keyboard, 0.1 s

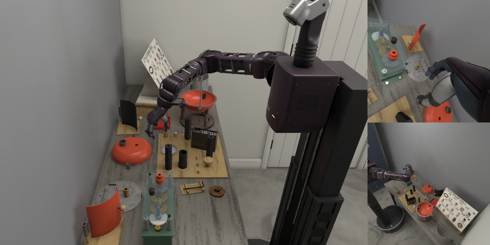R -79 707 1064, 14 98 10, -85 17 -50, 46, tips 12 10 104, 20 69 105, 6 69 105, -9 34 56, -18 33 50. Base. Camera 983, 1 52 85, 100 -3 0

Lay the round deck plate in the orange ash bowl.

> f9
